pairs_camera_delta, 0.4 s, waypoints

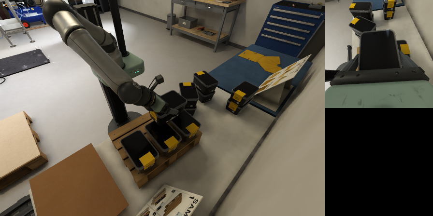R 20 -17 660, 57 16 81, 61 57 -54, 109. Base. Camera 1484, 0 -69 -73

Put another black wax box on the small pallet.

position x=-148 y=+8 z=-10 rotation rx=+0.6 ry=+0.7 rz=+0.0 grip=-19 | base forward=+0 left=+0 turn_left=+0.0
